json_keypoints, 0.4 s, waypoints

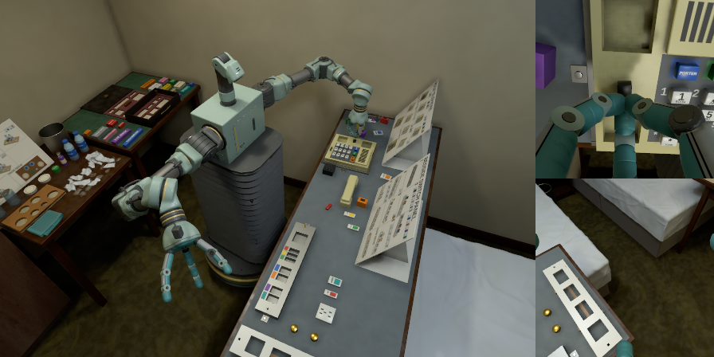R 485 -683 437, 76 -43 -49, -64 -63 -44, 142, tips 0 -82 147, 71 41 147, -71 41 147. L 428 447 79, 0 0 -100, 68 -73 0, 0, tips 0 7 147, 6 -3 147, -6 -3 148. Base. Camera 876 -893 1182, -42 56 -71, 83 56 -6
{"right": {"points": [393.7, -630.6, 495.5, 536.7, -631.7, 472.7, 432.6, -733.6, 401.6], "thumb": [0.0, -81.9, 146.7], "index": [70.7, 40.8, 146.7], "middle": [-70.8, 40.8, 146.7]}, "left": {"points": [428.0, 447.0, 198.7, 434.6, 439.9, 78.7, 421.0, 454.5, 78.7], "thumb": [0.0, 7.1, 147.0], "index": [6.2, -3.2, 147.4], "middle": [-5.6, -3.3, 147.7]}, "base": [0.0, 0.0, 0.000]}

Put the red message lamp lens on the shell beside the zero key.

{"right": {"points": [393.5, -630.0, 495.9, 536.4, -631.2, 473.0, 432.3, -733.1, 402.0], "thumb": [0.0, -81.8, 146.7], "middle": [-70.7, 40.8, 146.8]}, "left": {"points": [433.7, 407.1, 207.4, 446.2, 392.6, 87.3, 420.6, 422.0, 87.4], "thumb": [0.0, 23.5, 147.3], "index": [19.5, -11.4, 146.7], "middle": [-19.1, -11.4, 147.1]}}
